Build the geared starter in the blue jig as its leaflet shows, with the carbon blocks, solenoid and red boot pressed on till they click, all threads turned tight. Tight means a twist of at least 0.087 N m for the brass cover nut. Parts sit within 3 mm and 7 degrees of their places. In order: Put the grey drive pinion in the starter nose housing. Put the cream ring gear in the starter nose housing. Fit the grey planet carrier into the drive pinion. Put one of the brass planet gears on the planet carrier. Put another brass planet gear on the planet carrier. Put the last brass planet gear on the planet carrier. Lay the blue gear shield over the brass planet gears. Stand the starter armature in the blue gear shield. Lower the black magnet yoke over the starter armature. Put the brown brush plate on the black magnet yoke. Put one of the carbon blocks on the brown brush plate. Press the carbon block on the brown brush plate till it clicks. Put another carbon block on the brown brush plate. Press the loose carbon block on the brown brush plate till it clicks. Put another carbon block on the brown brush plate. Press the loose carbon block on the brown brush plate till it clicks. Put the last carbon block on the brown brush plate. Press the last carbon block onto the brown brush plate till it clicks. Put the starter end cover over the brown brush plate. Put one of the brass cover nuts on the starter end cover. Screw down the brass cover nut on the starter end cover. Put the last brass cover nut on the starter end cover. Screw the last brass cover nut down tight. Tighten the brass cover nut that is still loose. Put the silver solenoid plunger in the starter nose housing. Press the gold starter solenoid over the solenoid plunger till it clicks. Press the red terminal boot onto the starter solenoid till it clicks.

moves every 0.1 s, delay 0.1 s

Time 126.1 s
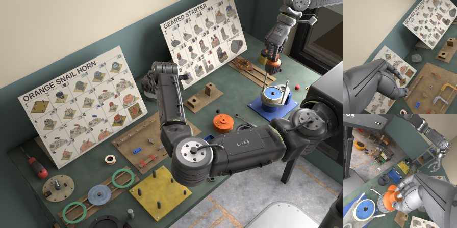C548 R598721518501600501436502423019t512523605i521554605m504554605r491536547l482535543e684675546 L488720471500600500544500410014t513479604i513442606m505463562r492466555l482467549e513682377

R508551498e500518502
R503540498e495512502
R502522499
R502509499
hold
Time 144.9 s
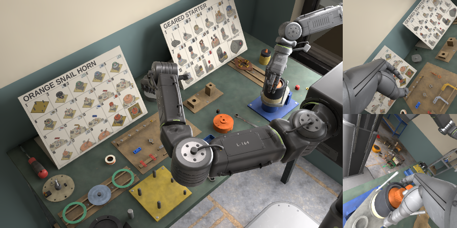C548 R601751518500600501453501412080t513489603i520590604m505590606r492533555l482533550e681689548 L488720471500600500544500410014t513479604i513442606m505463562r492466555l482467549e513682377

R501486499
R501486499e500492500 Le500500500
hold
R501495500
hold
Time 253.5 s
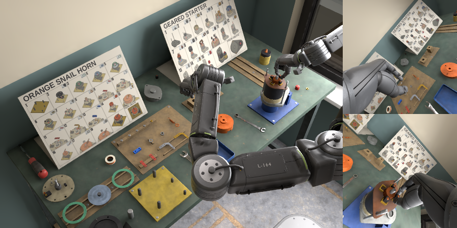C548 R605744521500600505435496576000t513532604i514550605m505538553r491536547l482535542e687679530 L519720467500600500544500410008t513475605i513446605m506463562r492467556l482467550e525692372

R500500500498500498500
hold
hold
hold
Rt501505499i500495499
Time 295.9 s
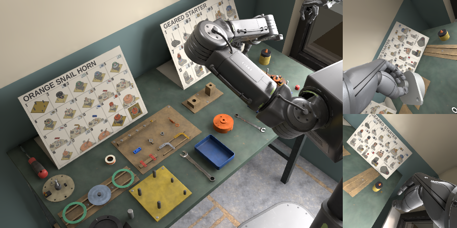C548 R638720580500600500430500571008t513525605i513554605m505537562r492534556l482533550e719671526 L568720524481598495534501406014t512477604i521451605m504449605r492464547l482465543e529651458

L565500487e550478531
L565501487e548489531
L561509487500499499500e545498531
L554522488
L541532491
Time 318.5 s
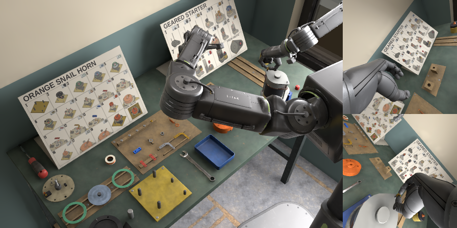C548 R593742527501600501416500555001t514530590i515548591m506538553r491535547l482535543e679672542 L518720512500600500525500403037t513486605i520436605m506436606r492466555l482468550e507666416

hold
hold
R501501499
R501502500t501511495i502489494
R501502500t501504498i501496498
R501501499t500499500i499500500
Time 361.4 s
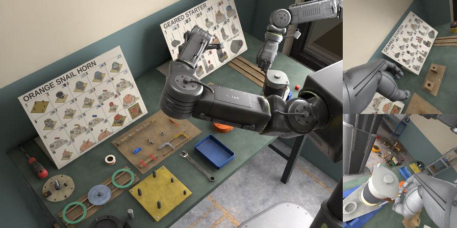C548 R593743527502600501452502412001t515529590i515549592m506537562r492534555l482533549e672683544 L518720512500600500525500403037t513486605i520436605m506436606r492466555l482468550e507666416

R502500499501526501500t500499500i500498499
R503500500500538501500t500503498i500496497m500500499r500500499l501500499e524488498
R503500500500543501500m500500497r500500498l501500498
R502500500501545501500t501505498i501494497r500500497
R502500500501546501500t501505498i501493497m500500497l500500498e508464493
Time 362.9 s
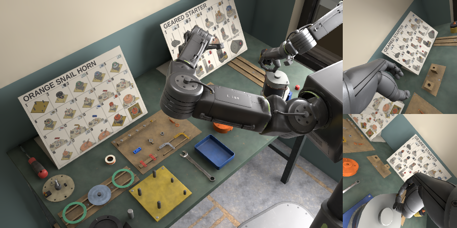C548 R593743527502600501425501566000t515530590i515549592m505537554r492534549l482534544e676673542 L519720512500600500525500403037t513486605i520436605m506436606r492466555l482468550e507666416

R501500500501536500500e457475491
R501500500501522500500t501508496i502490494m500500499r500501499l500501499e471480492
Rt501504498i501495497r500500499e484486494
R502500500501501499500t501500500i500501500m500500501r500499500l500500501e492488495
R502500501501485499500t500499500m500500501r500499501l500499501e508491498
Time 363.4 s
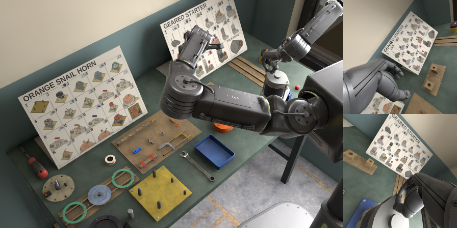C548 R593743527502600501455500590001t515530590i515548592m505538553r492534548l482534543e662664539 L518720512500600500525500403037t513486605i520436605m506436606r492466555l482468550e507666416

R502500501500465499500t500498500i500502500
R502500501499449499500t500497500i500503500e541495501
R502500501499441500500t500495501i499504500e545500501
R502500500499440500500t499494501i499505500m500499504r500500503l500500501e542509502
R501499500499441500500t499497501m500499506l500500503e535515503
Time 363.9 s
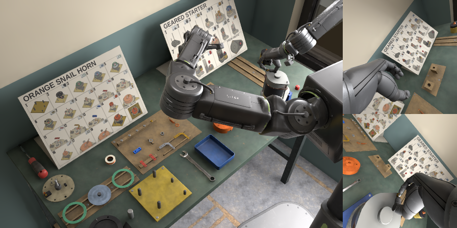C548 R593744527503600501414502550006t515526590i515552592m505538554r492534549l482533544e672662539 L518720512500600500525500403037t513486605i520436605m506436606r492466555l482468550e507666416

R500499500498444500500t500499500m500499506r500499503e518507501
R498498501499448501500m500500505r500500502l500500501e511514503
R497498501499451502500i500500499l500500501e509533507
R497498500498449502500r500500502l500500501
R500499499497444501500t500501500i500498500m500500501r499500503l501499503
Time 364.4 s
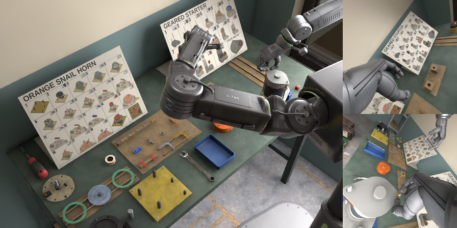C548 R593744528503600503403504474009t515524590i514555592m505537562r492534553l482533547e681668541 L518720512500600500525500403037t513486605i520436605m506436606r492466555l482468550e507666416

R501498498497440500500t500502499i500497499
R500498496497439501500t500501500i500499500
R500498496498454501500t500502499i501497498
R500499497499473501500t500506498i501494498m500500498r500501498l500501499
Rt500499500i500500501m500500501r500501500l500501500
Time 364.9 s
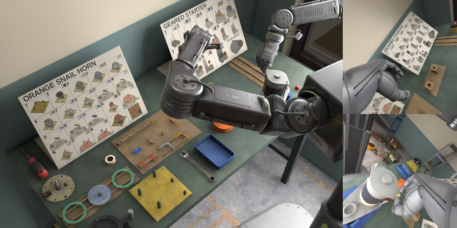C548 R592743527501600501452502412005t515527590i515552590m505536562r491533555l482533550e673685544 L518720512500600500525500403037t513486605i520436605m506436606r492466555l482468550e507666416

Rt500501500i500499500m500500501
Rt500497501i500503501m500500501r500500501l500500501
Rt500499501i500501500
R501500499500501500500t500502501i500496501e498498500
R501500499500504500500t500504501i500496501e500497500
R502500499501505500500t500505500i500495500e503497500
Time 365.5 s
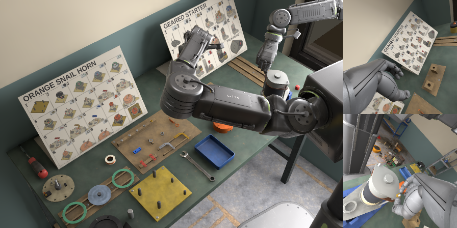C548 R593743527501600501454502411004t515527590i515551592m505536562r491534556l482533550e672685544 L518720512500600500525500403037t513486605i520436605m506436606r492466555l482468550e507666416

R502499499501505500500t500504500i501495500
R502499499501509500500t500499499i500498499
R502500499500521501500t501503497i501495497m500500499r500500499l500500499
R502500499500533501500t501507495i501492494m500500497r500500497l500500498e523487498
R503500500500542501500t501509495i502491494l501500498
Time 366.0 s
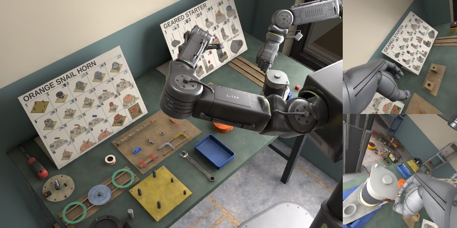C548 R593743527502600502443503418001t515529590i515548592m505536562r491534555l482533550e675684544 L518720512500600500525500403037t513486605i520436605m506436606r492466555l482468550e507666416

R503499500501545501500t501509496m500500497l501500498
R503499500501546501500i502490494m500500497r500500498l501501498
R502500499501546501500r500500498
R502500499500545502500i502489494m500500497r500500498l500500498
R503500498500545502500
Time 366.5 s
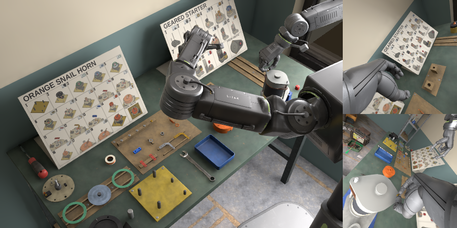C548 R593743527503600503403503475000t515530589i515549592m506536557r492534552l482534547e682670541 L518720512500600500525500403037t513486605i520436605m506436606r492466555l482468550e507666416

R502500498500545502500m500500497r500500498l500500498
R502500499501546502500
R502499499501547502500e487513504
R502499499502547502500m500501499r500501498l500501498
R501499499502546502500
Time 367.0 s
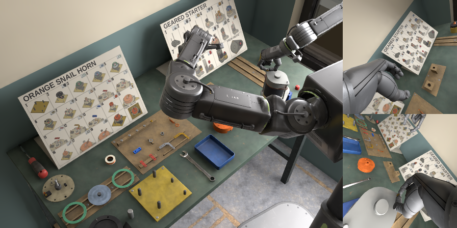C548 R593743527503600501409502540000t515530590i515549592m506536554r492534549l482534545e679673542 L518720512500600500525500403037t513486605i520436605m506436606r492466555l482468550e507666416

R501500499501546502500e465501502
R501500499501546501500e454488497
R502500499501541501500m500501499r500501499e454477493
R502500499502527500500e465478492
R502500500501514500500t500505498i501493496e480483493
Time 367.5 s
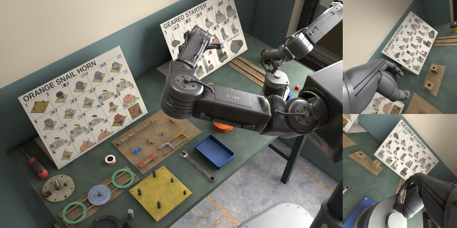C548 R593743527502600501447500585000t515530590i515549592m506538553r492535548l482535543e666670542 L519720512500600500525500403037t513486605i520436605m506436606r492466555l482468550e507666416

R502500500501504500500t500501500i500499500m500499501r500499500
R502500500500493500500t500499500i500501500m500499501r500499501e502490497
R502500501500473499500t500498500i500502500
R502500501499455499500t500497500i500503500e537492501
R502499501499443499500t500497500i500503500
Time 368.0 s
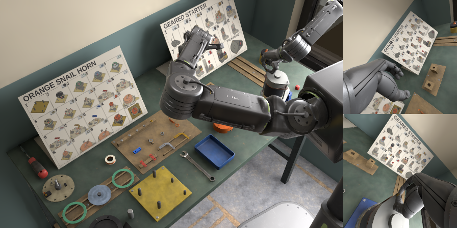C548 R593743527502600501448500585002t515529590i515550592m506537553r492535548l482535543e664664540 L518720512500600500525500403037t513486605i520436605m506436606r492466555l482468550e507666416

R502499500499439499500t500495501i499505500m500500503r500500502l500499502e543499500
R501499500499438500500m500500505l500499503e537506500
R500499499498440500500t500498501m500500505r500499505l501498503e520498498
R499498501499446501500m500500505r500499503l501499504e508496498
R497498502499453502500m500499504e507515504
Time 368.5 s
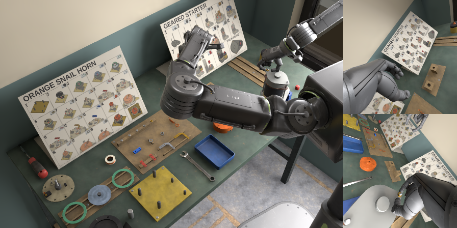C548 R594744527505600501400504508009t515525590i514555592m506537558r492534551l482533546e679663539 L519720512500600500525500403037t513486605i520436605m506436606r492466555l482468550e507666416

R497498502499455502500t499499501r500500502l500500503e508539509
R499498500498450501500m500500502
R500498498498443501500t500501500i500498499r500500503l500500502
R501498496497439501500t501504498i501495498m499500500r500500501l500500501
R500499495497445501500t501508496i502492496m500500497r500501498l500500498e470525504
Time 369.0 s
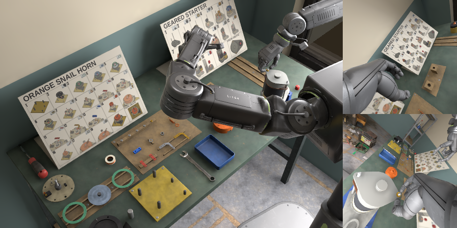C548 R593744528503600503421504439009t514524591i514555592m506537562r492533555l482533550e678680543 L519720512500600500525500403037t513486605i520436605m506436606r492466555l482468550e507666416

R500499496498463500500t501510495i502490495r500500497l501500498e476514502
Rt501508497i501493497m500500497e485506501
R501499499t499496502i498504502m500500503r500500502l500500502
Rt499496502i499506503m500499503r500500502l500500502
Rt499494502i499506503
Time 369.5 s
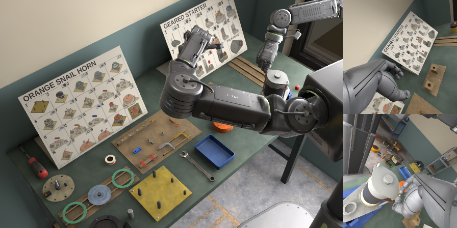C548 R593743527501600501452502412001t515529589i515549590m505536559r492534553l483533548e673683544 L518720512500600500525500403037t513486605i520436605m506436606r492466555l482468550e507665416

Rt500499501i500500501m500500501r500500502
R501500499500501500500t500505500i501495500
R501500500500503500500t500505500
R501500500500504501500t500505500i501494500m500501500
R501499499501505501500t500498500i500495500
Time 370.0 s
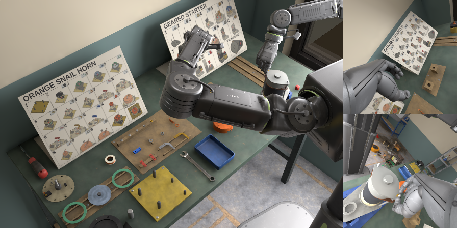C548 R593744527502600501451502413001t515529591i516550592m505536562r492534556l482533550e673683544 L518720512500600500525500403037t513486605i520436605m506436606r492466555l482468550e507665416

R502499499501514500500t500499499i500498499
R502500499501527500500t501503497i501496496m500500499r500500498l500500499e518488498
R503500500500537501500t501508495i502492494m500500497l500500498
R503499500500542501500t501509495r500500497
R502499500501544501500i501490495m500500497l501500498
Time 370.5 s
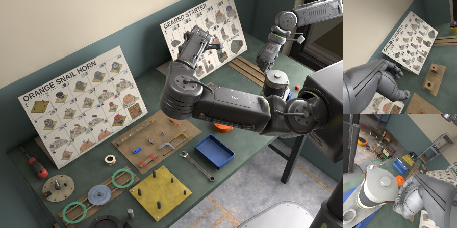C548 R593744527502600502430503429001t515529589i516548591m505537561r492534555l482533549e678680543 L518721512500600500525500403037t513486605i520436605m506436606r492466555l482468550e507666416

R502499500501545501500t501508497m500500497r500500498l501500498
R503500500501545501500r500500498e503468494
R503500499500544502500m500500497r500500498l500500498
R502500499500544502500r500500498l500500498
R502500499500545502500
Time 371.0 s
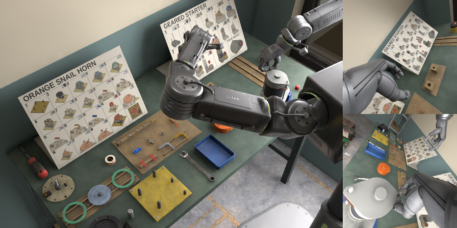C548 R593743527503600502401503486000t515530589i515549592m506537557r492534551l483533546e682668541 L518720512500600500525500403037t513486605i520436605m506436606r492466555l482468550e507666416

R502500500501545502500i502489494m500500498r499500498l500500498
R502499500501546502500
R502499500502546502500
R502500500502545502500i503489493m500501498r500501499l500501499e471503503
R502500500501534501500
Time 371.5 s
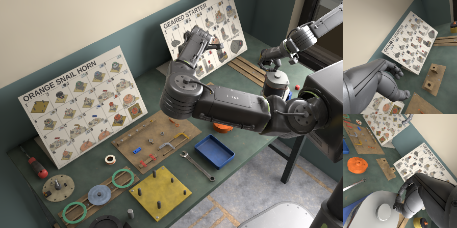C548 R593743527502600501413502550000t515530590i515549592m506537554r491533549l482533544e679673542 L518720512500600500525500403037t513486605i520436605m506436606r492466555l482468550e507666416

R502500500501520501500t500507497i502490494m500501499
Rt500503499i501496498m500500501
R502500500500501500500t500499500i500501500m500499501r500499501l500499500
R502499500
R502499500500498500500t500498500i500502500
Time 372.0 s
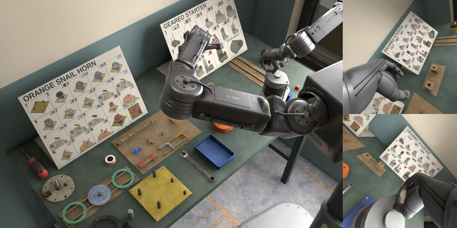C548 R593743527501600501432500574001t515530590i515548592m506537553r492534548l482534543e672673542 L518720512500600500525500403037t513486605i520436605m506436606r492466555l482468550e507666416

Rt500497500i500503500
Rt500495500i499505500m500500501l500500501
Rt500496501i499505500m500500504r500500502l500500503
Rm500499506r500501504l501499503
Rt500497501m500499506l501500504
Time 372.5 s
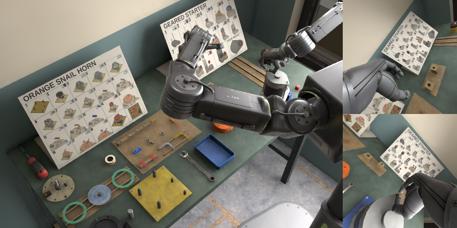C548 R593743527502600501431500572006t515526589i514554592m506537556r492533550l482533545e673673542 L518720512500600500525500403037t513486605i520436605m506436606r492466555l482468550e507666416

Rt499496501i500500499m500500505
R503495500r500500502l500500502
R506486503500501500500
R514480511500503500500t500496502r500500502l500500502
R526483526500507500500t500499500e535492496
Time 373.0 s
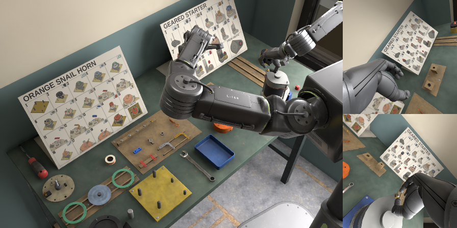C548 R594741528502600501431500573010t514523590i515555591m506536562r492534554l482532549e675671542 L518720512500600500525500403037t513486605i520436605m506436606r492466555l482468550e507666416

R537491539500510500500t500501500m500500501e547497494
R544497547500512501500e552502491
R547500550500513501500e552506489
R548499550500513500500e550508487
R548499549500513500500e545508485
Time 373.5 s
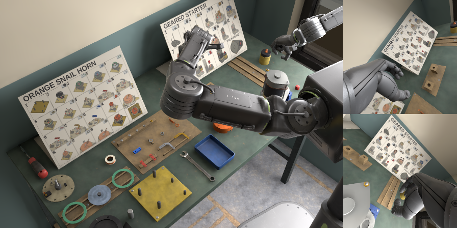C548 R610738546501600500443500582009t514523591i515555591m506536562r492534555l482533550e697671538 L519720512500600500525500403037t513486605i520436605m506436606r492466555l482468550e507666416

R547500548500513500500e539509485
R547499549501513500500i500501500e536508484
R547500549501513500500
R547500549500513500500
R547500549500513500500
